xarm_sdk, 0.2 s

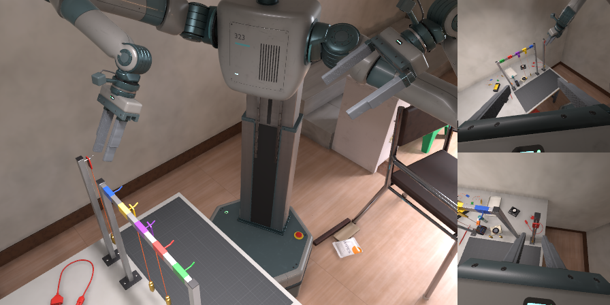R 602 -256 419, 50 -20 -84, -42 -91 -3, 44. L 427 296 628, 43 -66 -61, -83 -56 1, 128. Base. Camera 1194 354 1089, -70 -30 -65, -39 92 0
right.set_servo_cartesian([602.2, -255.9, 418.8, -177.7, -32.5, -26.0])
right.set_gripper_position(290)
left.set_servo_cartesian([426.6, 295.9, 627.9, 178.8, -52.2, -55.2])
left.set_gripper_position(850)
base.move(0.0, 0.0, 0.0)

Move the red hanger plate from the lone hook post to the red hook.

right.set_servo_cartesian([604.7, -256.8, 416.9, -179.9, -33.9, -25.6])
left.set_servo_cartesian([426.3, 295.5, 628.1, 178.8, -52.3, -55.3])
base.move(0.1, 0.0, 0.0)
